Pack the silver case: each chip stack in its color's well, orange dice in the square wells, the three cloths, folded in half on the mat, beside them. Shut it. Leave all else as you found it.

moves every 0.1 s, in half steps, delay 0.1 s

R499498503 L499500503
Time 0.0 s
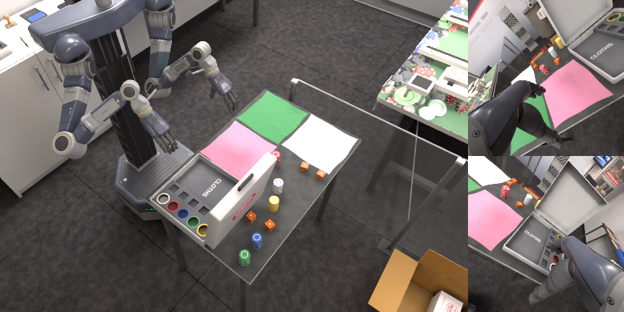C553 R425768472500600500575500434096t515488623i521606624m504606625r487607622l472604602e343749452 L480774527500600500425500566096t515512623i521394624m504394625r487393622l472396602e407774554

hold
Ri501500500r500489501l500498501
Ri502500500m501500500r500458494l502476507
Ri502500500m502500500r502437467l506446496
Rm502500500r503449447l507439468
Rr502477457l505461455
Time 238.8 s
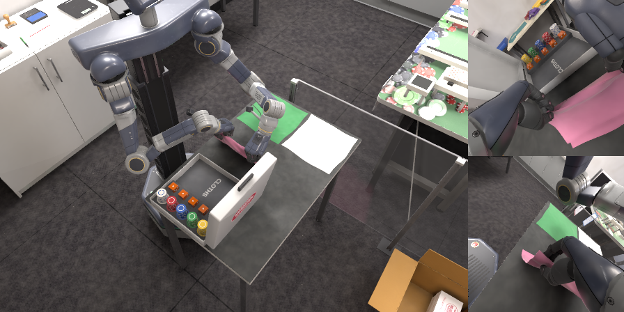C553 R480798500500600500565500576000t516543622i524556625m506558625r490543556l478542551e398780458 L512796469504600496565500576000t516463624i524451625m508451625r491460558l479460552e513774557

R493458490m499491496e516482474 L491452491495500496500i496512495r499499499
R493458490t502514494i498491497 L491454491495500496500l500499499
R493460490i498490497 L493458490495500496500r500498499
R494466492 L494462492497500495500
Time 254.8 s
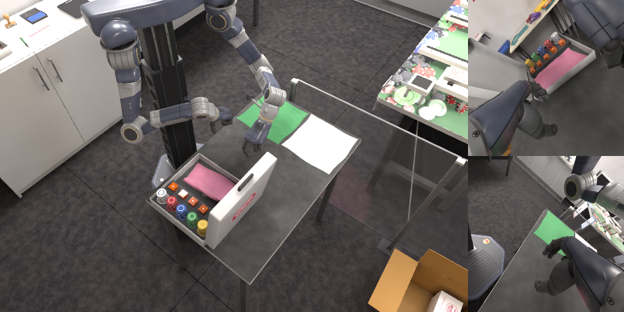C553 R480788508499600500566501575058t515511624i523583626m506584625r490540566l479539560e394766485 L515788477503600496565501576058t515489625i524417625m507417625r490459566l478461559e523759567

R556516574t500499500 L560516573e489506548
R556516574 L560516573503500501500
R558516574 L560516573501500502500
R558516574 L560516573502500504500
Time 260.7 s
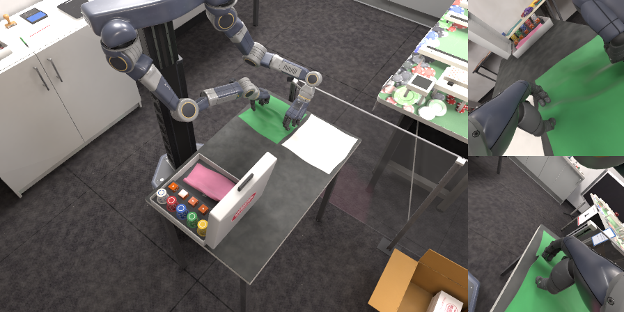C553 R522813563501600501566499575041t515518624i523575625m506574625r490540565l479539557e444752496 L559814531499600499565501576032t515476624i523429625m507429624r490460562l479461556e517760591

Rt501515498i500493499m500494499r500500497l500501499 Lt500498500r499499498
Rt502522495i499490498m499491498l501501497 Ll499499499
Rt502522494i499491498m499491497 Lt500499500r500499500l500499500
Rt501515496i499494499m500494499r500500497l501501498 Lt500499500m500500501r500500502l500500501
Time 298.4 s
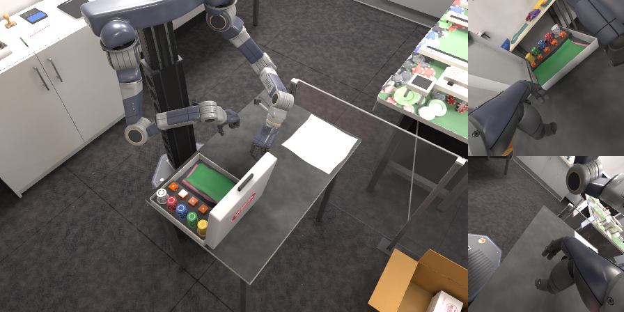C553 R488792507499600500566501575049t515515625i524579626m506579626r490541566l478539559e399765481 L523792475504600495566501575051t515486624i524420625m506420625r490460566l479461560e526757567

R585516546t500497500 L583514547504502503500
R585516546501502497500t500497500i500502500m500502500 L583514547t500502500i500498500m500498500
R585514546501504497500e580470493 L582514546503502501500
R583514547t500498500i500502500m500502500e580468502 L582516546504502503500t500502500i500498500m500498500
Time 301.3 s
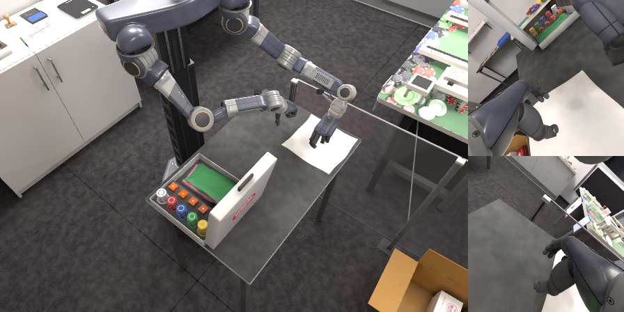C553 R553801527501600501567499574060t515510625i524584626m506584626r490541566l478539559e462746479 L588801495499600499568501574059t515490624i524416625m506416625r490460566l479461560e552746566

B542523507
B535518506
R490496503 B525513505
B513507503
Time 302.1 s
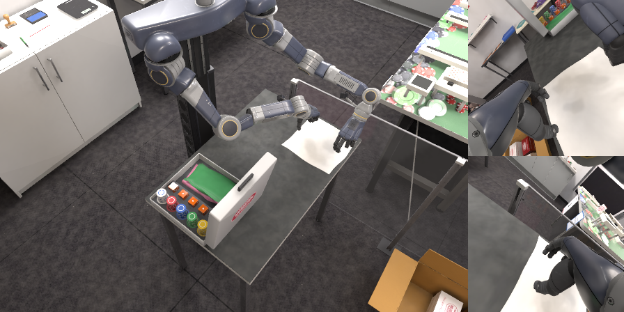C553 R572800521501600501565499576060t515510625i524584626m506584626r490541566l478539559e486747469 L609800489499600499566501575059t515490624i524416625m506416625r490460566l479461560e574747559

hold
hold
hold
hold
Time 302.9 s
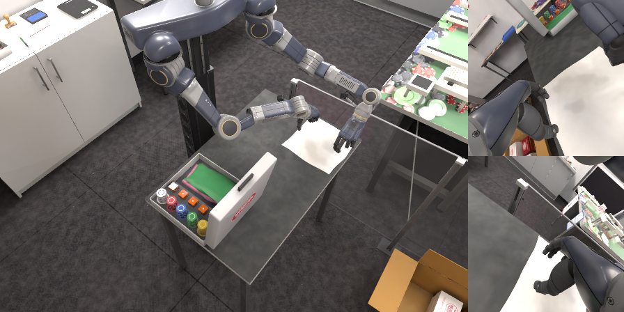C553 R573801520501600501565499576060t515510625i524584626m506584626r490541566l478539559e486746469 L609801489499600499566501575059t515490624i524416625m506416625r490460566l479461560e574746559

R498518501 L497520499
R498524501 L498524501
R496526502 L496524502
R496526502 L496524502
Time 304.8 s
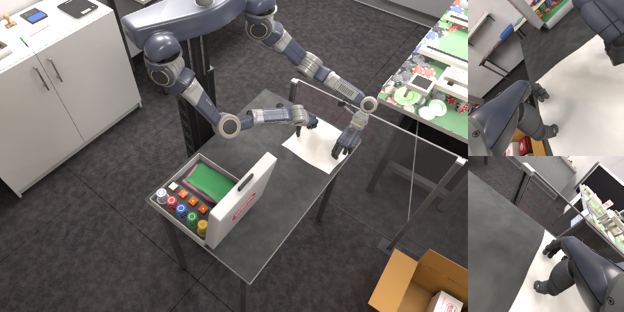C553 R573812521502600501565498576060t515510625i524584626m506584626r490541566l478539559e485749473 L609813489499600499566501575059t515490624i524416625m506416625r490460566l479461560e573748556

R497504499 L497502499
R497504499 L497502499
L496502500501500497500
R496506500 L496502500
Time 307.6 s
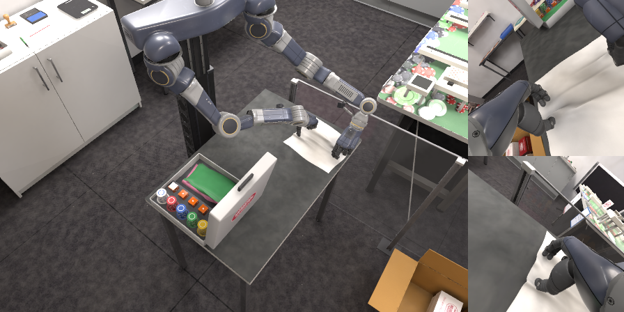C553 R573813521502600502565497576050t515514625i524580626m506579625r490540566l478539559e486749473 L609814488499600499566501575034t515475624i524423626m506429625r490459562l478460556e573748555

Rt501513498i499494499m500494498r500500497l501500497 Lt500508500i500500499m500494500r500500502l501501502
Rt501514498i499494499m500494499 Lt500508501i500499500m500494500r500500502l500501502
Rt500510499i500497500r500500497 Lt500509501m500494501
Rt500507500m500499501r500500497l500500498 Lt500509501i500499501m500495501r500501501l500500501
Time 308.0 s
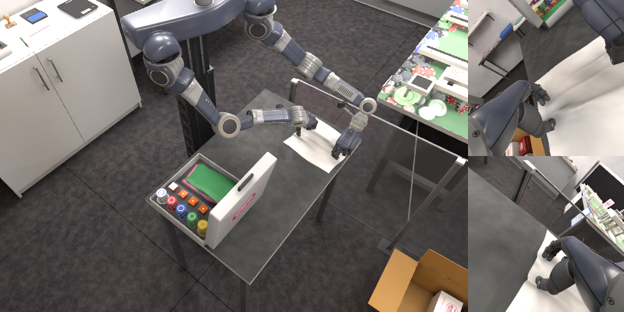C553 R573814520501600501565498576040t515519624i523574625m506574624r490540563l479539557e485749473 L609814488500600500566501575039t515478624i524423625m506426625r490459564l479461558e573748555

Rt500504500r500500497l500500498 Lt500509501m500495501r500501501
Rr500501498 Lt500508501
Rt500503500 Lt500504500i500501500m500498500
Rt500501500i500501500m500501500r500500502l500500502 Lt500497500i500502500m500501500
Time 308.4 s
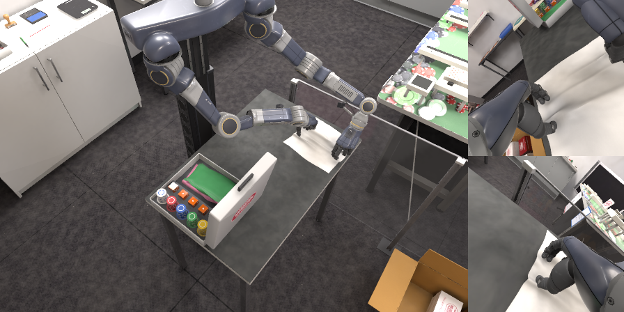C553 R573813520501600501565498576038t515520624i523573625m506573625r491540560l479540554e486749473 L609814489500600499566501575047t515484624i524423626m506422625r490460566l479461559e573748555

Rt500499500i500502500m500503500r499500504 Lt500491499i500504499m500505499r500499498l500499498
Rt500498500 Lt501487498i500506499m500507499r500500497l501500497
Rt500501500i500500501m500500501r500501503l500500502 Lt501481496i499509498m500508498l501499497
Ri500501500m500500501r500500503l500499503 Lt502480496i499510499m500507499r500500497l501499498
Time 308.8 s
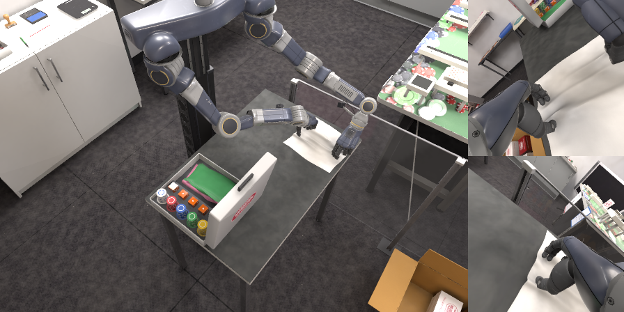C553 R573813521502600501565498576042t515518624i524575625m506575625r490540563l479540557e486749473 L609814489500600500566500575037t515478624i524425625m506427624r490460564l479461557e573748555

Rt500507500i500498500m500498500r500500501l500500502 Lt501490498r500500497l501500498
Rt501512498i500496499m500495498r500500497l501500498 Lt500500501i500507500l500500498
Rt501517497i499493499m500492498r500500497 Lt499504502i500505500m500500501
Rt501519496i499492499m500492498r500500497 Lt499508502i500502500m500498501r500500502l500500501
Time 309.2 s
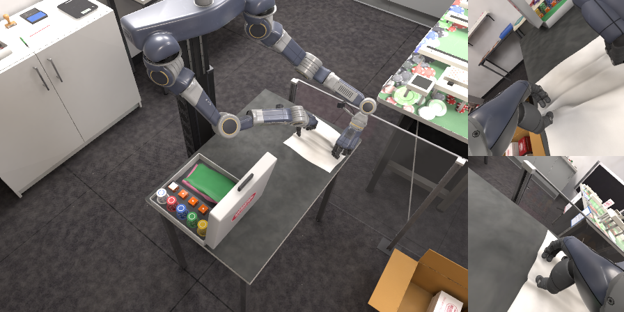C553 R573813520501600501565498576036t515521624i523572625m506572624r490541564l479539557e485749473 L609814488499600499566501575019t516465622i524429625m506432623r491460561l479460555e573748555

Rt501515497r500500497l501501498 Lt499511502i500499500m500496501r499499504l500500503
Rt501506499i500497500m500498500l501501498 L500504504t499511502m500496501r500500504l500500503
Rt500498502r500500497l500500498 Lr500499503l500500503
Rt499495502i501500501m500500501r500501497l500500498 Lt500506501r500500502
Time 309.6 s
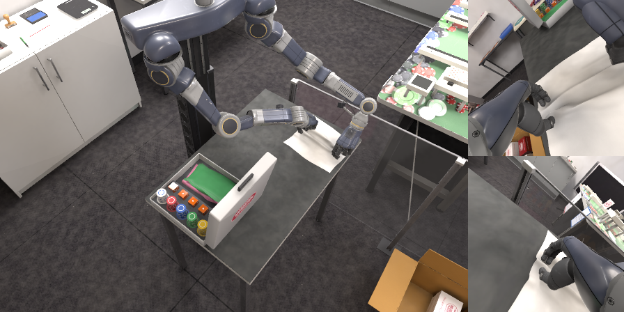C553 R573814521502600502565498576015t516536621i523566624m506566623r490540560l479540555e485749473 L609814489499600499566501575032t515474624i524427625m506429625r490460564l479460557e573748555

Rt499495502l500501498 Lt500506501
Rm500500501r500501500l500501500 Lt500507501l500501501
Rt499496501 Lt500500501m500501500
Rt499493501i500502500m500502500r500500503l500500503 Lt500495500i500502500m500502500r500500499l500500499
Rt499491502i500504501m500504501r500499504l500499503 Lt500493498i500504499m500504499r500500497l501500497
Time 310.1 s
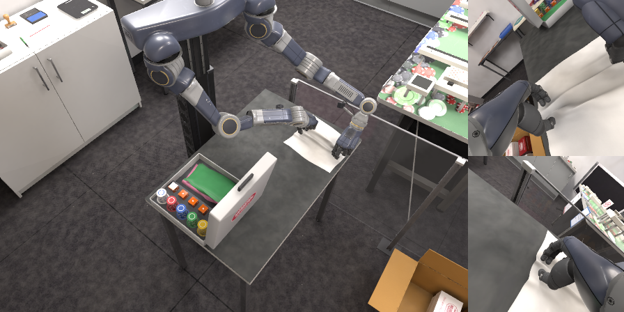C553 R573814521502600502565497576017t516534623i523566625m506566625r490541559l479541553e485749473 L609814489500600500566500575032t515475624i524427625m506428625r490460566l478461559e573748555

Rt499490502i500505501m500505501l500500503 Lt500494498
Rt500489502i501505501l500500503 Lt500497500i500504500m500502500r500500497l501499497
Rt500488501i501505500r500500502l500500502 Lt500501501i500502501m500500501r500500497
Rt500488502 Lt500503501i500501500r500499498
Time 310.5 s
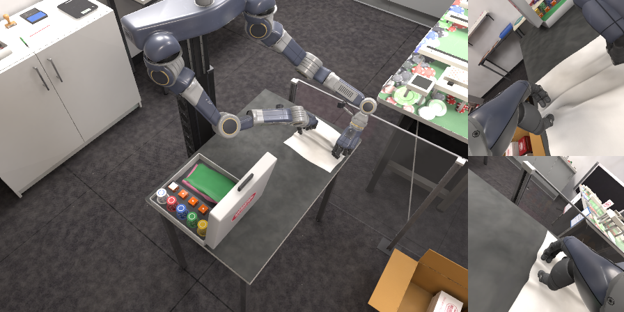C553 R573814521502600502565497576024t515530623i523569625m506570625r490540563l478540557e485749473 L609814489500600500566501575024t515469623i524428625m506432624r490460563l479461556e573748555

Rt500488502r500500502l500499501 Lt500502500i500502500
Rt500489502r500500502 Lr500500501l500500501
Rt500489501i500499500 Lr500500502
Rl501500501 Lt500501501l500501502
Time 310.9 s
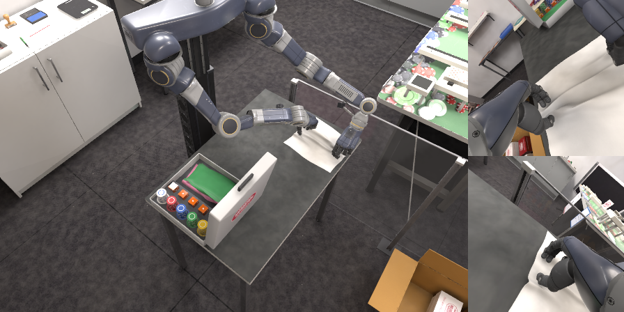C553 R573813521502600502565497576032t515525624i524572625m506571626r490540565l478539559e485749473 L609814489499600499566501575026t515471624i524428625m506432625r490459562l479460556e573748555

Rt500490501 Lr500500502
Ri500499500 Ll500501502
Rt499491501
R495504498494500505500 Lr500500501
R498502501485500514500
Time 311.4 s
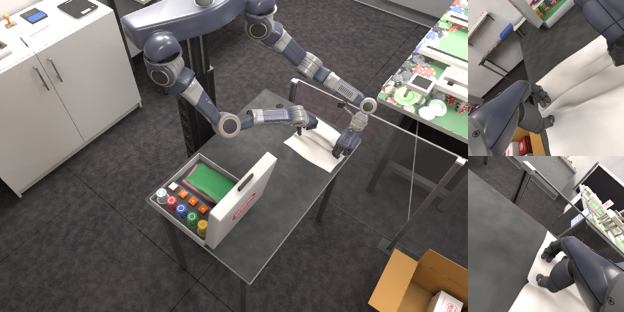C553 R573813521502600502565497576033t515523624i524571625m506571626r490540566l479539559e485749473 L609814489500600499566501575026t515471624i524429626m506432625r490459564l479461558e573748555

R502498504477500521500t500493501
R503498505475500522500t501505499i500499500m500498499
R503498505475500522500t501513498i499497500m500496499r500500498l500500498
R502498504477502521500t501517497i499496499m500495498r500500497
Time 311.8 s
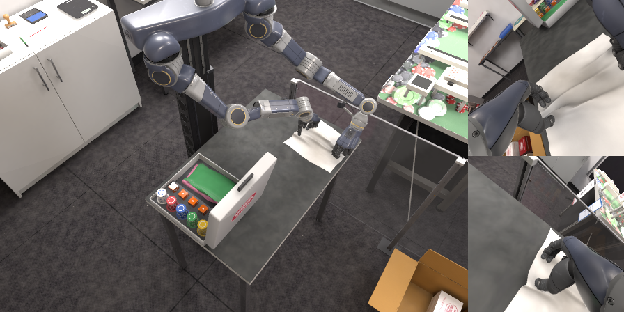C553 R573813522489599487564517575040t515516625i524570625m506571625r490540566l479539559e494741479 L609814489500600500566501575026t515471624i524429626m506432625r490459565l479461558e573748555

R497498499482502514500t501511498m500497499
R494498496493500504500t500501500i500501500m500502500r499500500
R494496496501500497500t499489502i500508501m500509502r500500502l500500502
R493496495504500495500t499486502i500510501m500510502r500500502
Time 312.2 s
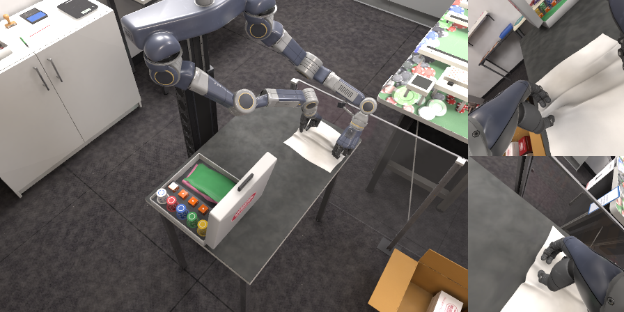C553 R573812522480595476562531572022t516530623i523567624m506567624r490540563l479540558e500735487 L609814489500600499566501575026t515471624i524428626m506432625r490459565l479461558e573748555

R494498496506500495500t500488501i500510501m500509501r500500502
R494500496508500494500t500492500i501511500m500506500
R494500496506500495500t500495500i501510500m500506500
R494500496504500495500t500494500i501513500m500508500
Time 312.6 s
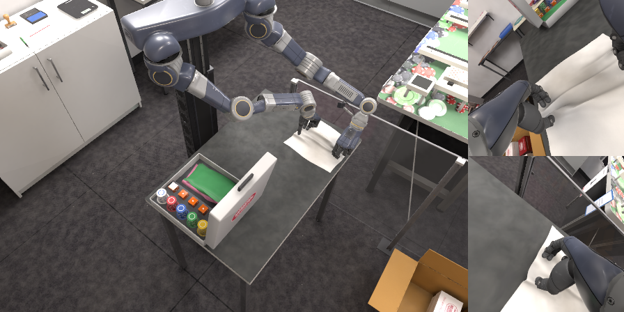C553 R573812520483597481564526573046t515516624i523576625m506577625r490540566l479540559e497738482 L609814489500600500566500575026t515471624i524429626m506432625r490459565l479461558e573748555

R494500496505500497500t500495500i501512500m500507500 Ll500500501
R493500495504500498500t500494500i501513500m500508500
R493502495503500496500t500494500i500513499m500508500
R493504495506500495500t500495500i500513499m500508500
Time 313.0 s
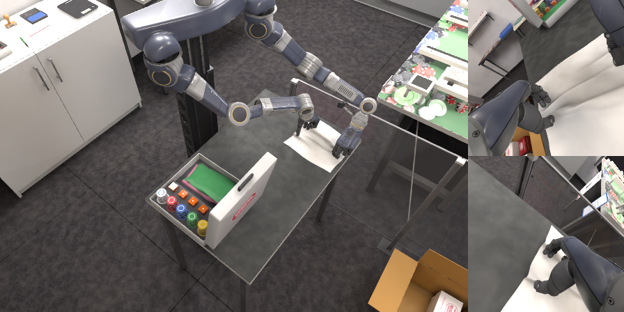C553 R572811519486598484564521574061t515509624i524585625m506586625r490540566l479540560e494741478 L609814489500600500566500575026t515471624i524429626m506432625r490459565l478461559e573748555

R493504495508500494500t500495500i500513499m500508500
R491506496508500494500i500510499m500507500
R494506496509500491500e482514482
R495508498511500490500i500502500
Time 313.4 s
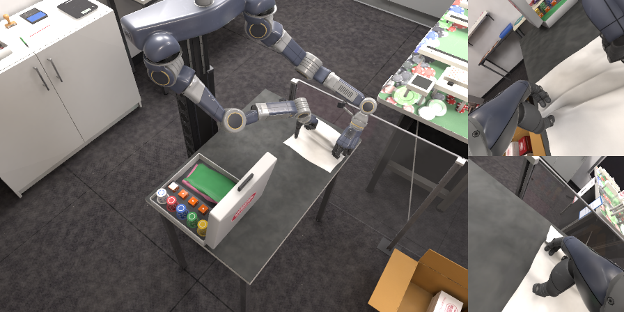C553 R571812518491599489565514575076t515503625i524598625m506592625r490540566l479540560e490745474 L609814489500600500566500575026t515471624i524429626m506432625r490459565l478461559e573748555

R495508498511500490500i500497501
R496506500511500490500i500492501
R496506500508498494500i500492501m500503500
hold
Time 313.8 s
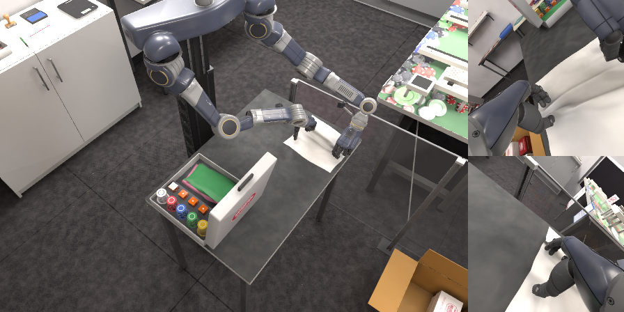C553 R570813518499600498566502575078t515503624i524597625m506593625r490540566l479540560e485749471 L609814489500600500566500575026t515471624i524429626m506432625r490459565l478461559e573748555

R498502501500500500500m500502501
Ri500499500m500501501
Rt501505500i500497500m500497500r500500499l500500499
Rt501508500i500496500m500496500r500500497l500500497
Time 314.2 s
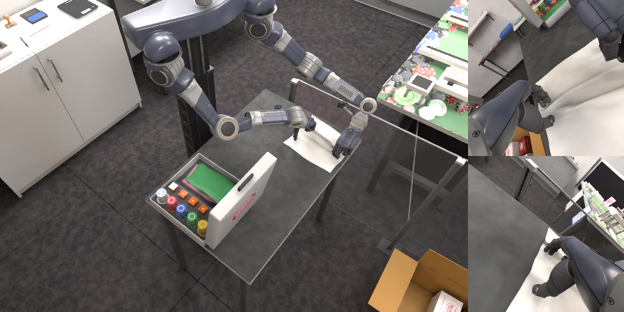C553 R570813518500600500566500575075t515503624i524592625m506593625r490540566l479540560e484749471 L609814489500600500566501575026t515471624i524429626m506432625r490459565l478461559e573748555

Rt500499500i500499500m500498500r500500501l500499500
Rr500500501
Rt500497500i500498500m500496500l500500502
R498502501t500502500i500499500m500498500
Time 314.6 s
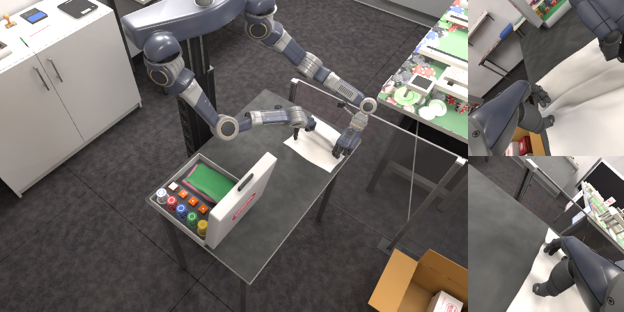C553 R570813518500600500566500575073t515504625i524591625m506592625r490540566l478539559e484749471 L609814489500600500566501575026t515471624i524429626m506432625r490459565l478461559e573748555

R500502504t500509500i500496500m500496500r500500499l501501499
R500500504t501517499i500492500m500493500r500500497l501500497
R502502504t501523498i499489500m500489499l501500497
R502502504t501520497i499488500m500488499r500500497
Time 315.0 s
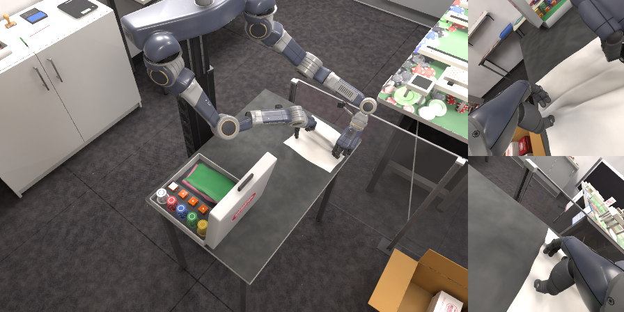C553 R571813519500600500566500575056t515515624i524586625m506587625r490540564l479539558e484749471 L609814489500600500566501575026t515471624i524429626m506432625r490459565l478461559e573748555

R502502504t501514497i499487499m500489499r500500497l501500498
R501502502t500505499i500488499m500493500l501500498
R501502502500500500500t500499500i500491499r500500498l500500498
R499502503502500499500t499493502i500497500m500500501r500500501l500500501
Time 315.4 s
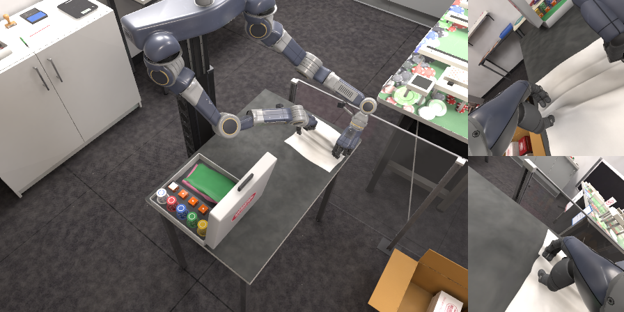C553 R572813520500600500566500575028t516532622i523576625m506574624r490540561l479539555e485748472 L609814489500600500566501575026t515471624i524429626m506432625r490459565l478461559e573748555

R498504501503500496500t499488502i500502500m500503501r500500502l500500503
R498504501504500495500t499486502i501504501m500504501l500500504
R498504501503500496500t499487502i501505501m500504501r500500502l500500504
Rt499486501r500500502l500500502
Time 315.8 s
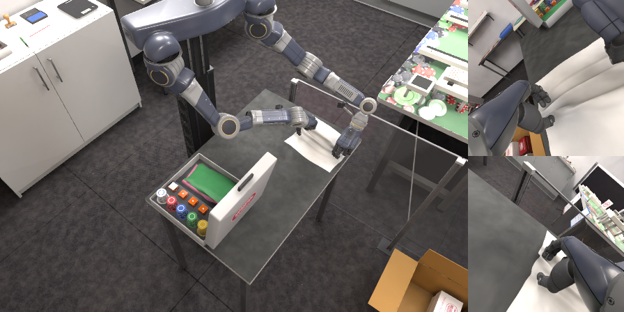C553 R573814520503600503566496575037t516525623i524577625m506577625r490540563l479539558e485749473 L609814489500600500566501575026t515471624i524429626m506432625r490459565l478461559e573748555

R496506497500500500500t499487502i500499500m500499500r500500502
R496506497t499486502r500500502
R497506499t499495502i500499500m500499500
Rt499496501i500497500m500498500
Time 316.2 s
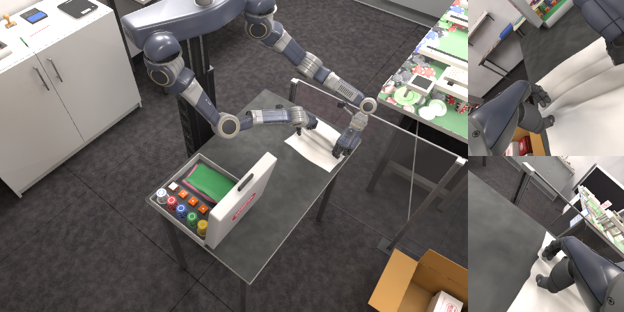C553 R573813521503600503566496575041t516521624i524577626m506577625r490540565l479539559e485749473 L609814489500600499566501575026t515471624i524429626m506432625r490459565l478461559e573748555

R496508497t499498500i500499500m500499500
R497508499502500499500t500504499i500497499m500497499
R498508501t499500500i500496500m500495500
R499508503t500504500i500497500m500498500
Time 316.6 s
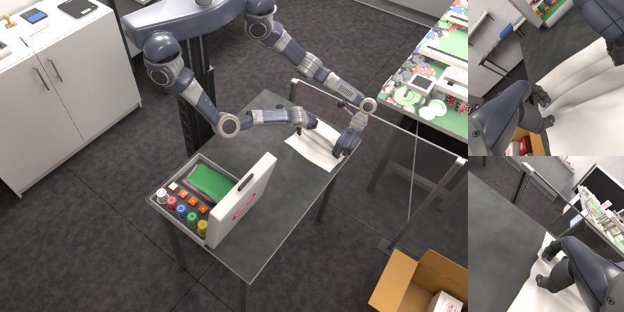C553 R573813521503600503566496575038t516522624i524575625m506575625r490540566l479539559e485749473 L609814489500600500566500575026t515471624i524429626m506432625r490459565l478461559e573747555

R500508504t499499500i500500501
R502508504t499502500i500499500m500499500
R502508504t500508499i499496499m500495499r500501499l500500499
R500508504t499500500i500495500m500495500r500500501l500499500
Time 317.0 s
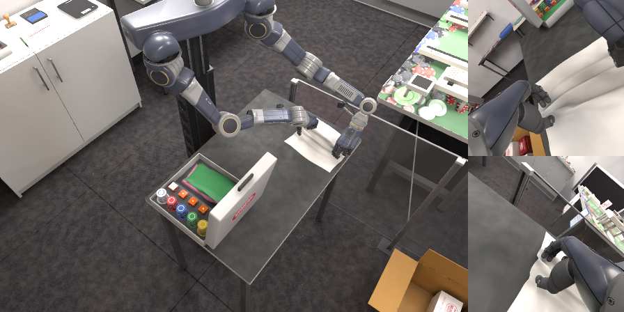C553 R574813522502600503566496575038t516519624i524572626m506572625r490540566l479539559e486748474 L609814489500600500566500575026t515471624i524429625m506432625r490459565l478461559e573747555

R500508504t499506500i500497500m500499500r499500500l501500500
Rt499501500i501500500m500500501r500500501l500500501
Rt500507499i500498499m500498499
Rt499502500i500499500m500499500
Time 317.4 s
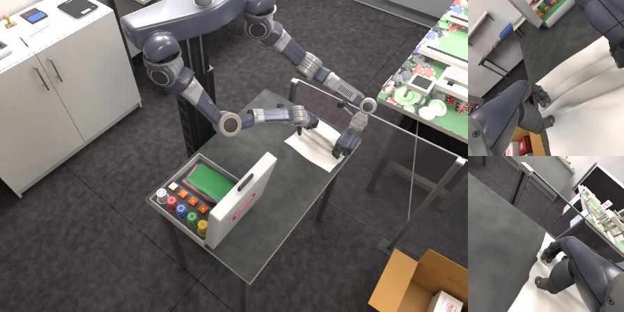C553 R574813522502600503566496575037t516517625i524569625m506569625r490540566l479539560e486748474 L609814489500600500566500575026t515471624i524429625m506432625r490459565l478461559e573747555

Rt500508499i499498500m500498499l500500499
Rt500516497i499495499m500495498r500500497l501500497
Rt501524495i499491498m500491497
Rt501525495i499492498r500500497l501501497
Rt499502500i501502501m500502502r500500502l500500502
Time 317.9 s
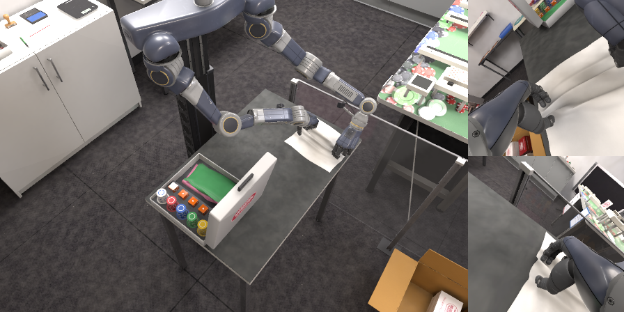C553 R574813522502600503566496575025t516523624i523563624m506563623r491540564l479539557e486748474 L609814488500600500566500575026t515471624i524429625m506432625r490459565l478461559e573747555

Rt500502500i500500501m500500501r499500500l500500501
Rt500503500i500498500m500498500r499501498l500501498
Rt500503500r500500497l501500497
Rt500500501i500499500m500499501r500500497l501500498
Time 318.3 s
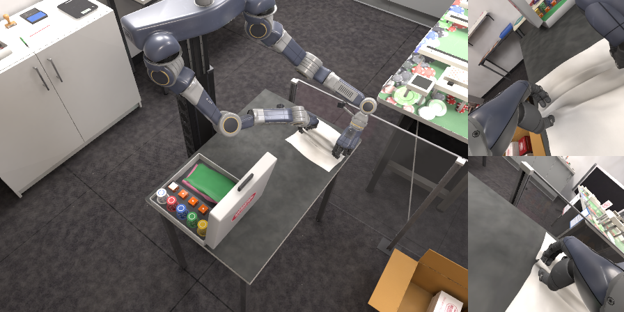C553 R574814522503600503566496575013t516533622i523560624m506561623r490540563l479540557e486748474 L609814489500600500566501575026t515471624i524429626m506431625r490459565l478461559e573748555

R498502501500500500500t500498501r500500497l500500498 Lt500502500r500500501
R498502501498500501500t500497501i501501501r500500498 Li500504500m500501500
R498502501t500496501i501502501m500502501r500501500l501500500 Lt500503500i500505500
R498502501t499495502i501505501m500504501r500500502l500500503 Li499506500m500502500
